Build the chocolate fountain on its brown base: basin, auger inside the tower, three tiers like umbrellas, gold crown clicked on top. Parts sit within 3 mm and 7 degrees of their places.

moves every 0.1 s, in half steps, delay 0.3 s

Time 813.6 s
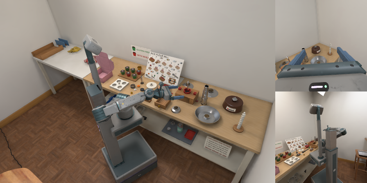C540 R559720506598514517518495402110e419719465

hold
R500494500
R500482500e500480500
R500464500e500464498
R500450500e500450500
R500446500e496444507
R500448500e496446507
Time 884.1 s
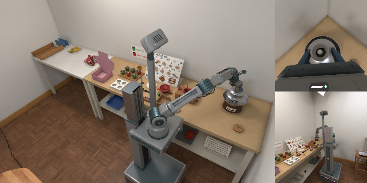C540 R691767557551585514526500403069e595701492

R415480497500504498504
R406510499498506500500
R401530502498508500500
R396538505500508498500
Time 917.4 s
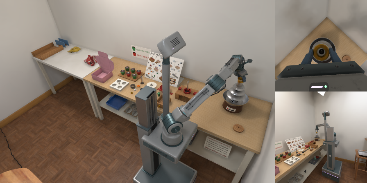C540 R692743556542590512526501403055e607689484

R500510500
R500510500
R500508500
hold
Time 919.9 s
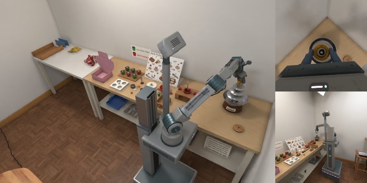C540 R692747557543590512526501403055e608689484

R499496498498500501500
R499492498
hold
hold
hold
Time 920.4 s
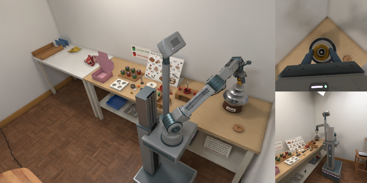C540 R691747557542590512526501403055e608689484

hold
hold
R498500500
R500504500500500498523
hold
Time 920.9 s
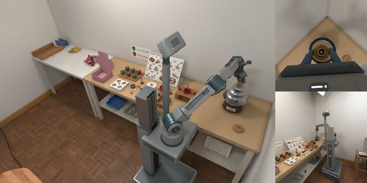C540 R692747557542590511526500403055e608689484

hold
hold
R496498499
R489482495
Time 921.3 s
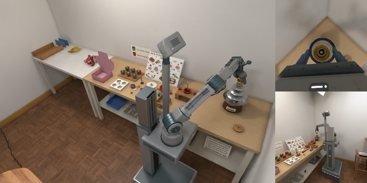C540 R692747557542590511526500403078e608689484

R481462494
R469434491
R463414490
R460400489
R463402490
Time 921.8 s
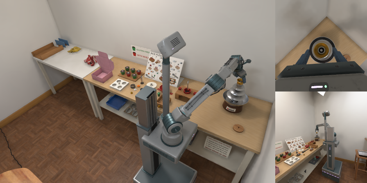C540 R689742556542590511526500403078e606687483

R471422493
R481446496
R490474498
hold
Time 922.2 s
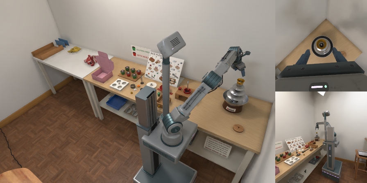C540 R682723554543590512525500403078e599680481

R500500500
hold
hold
hold
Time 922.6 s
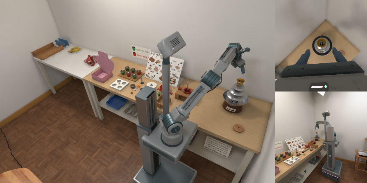C540 R680718553542590511526500403078e597678481

hold
hold
hold
R500502500
hold
R500500500
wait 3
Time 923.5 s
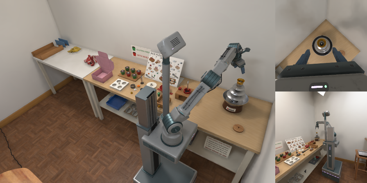C540 R680718554542590511526500403078e597678481

hold
hold
hold
hold
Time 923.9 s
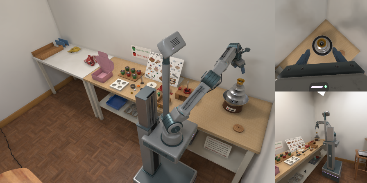C540 R680718554542590511525500403078e597678481

hold
hold
hold
hold
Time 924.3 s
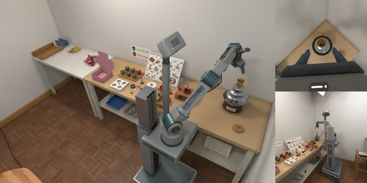C540 R680718554542590511525500403078e597678481

done
